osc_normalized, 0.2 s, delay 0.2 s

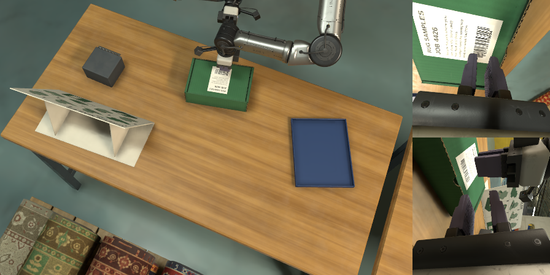R 272 -5 145, 93 25 -26, 25 7 97, 26. L 378 38 122, 0 0 -100, -97 -26 0, 15. Base. Camera 1174 362 1449, -35 -18 -92, -44 90 -1

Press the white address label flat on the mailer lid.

[0.000, -0.002, -0.002, 0.000, 0.000, 0.000, -0.68, -0.063, 0.230, 0.120, 0.005, 0.004, 0.000, -0.47, 0.000, 0.000, 0.000]
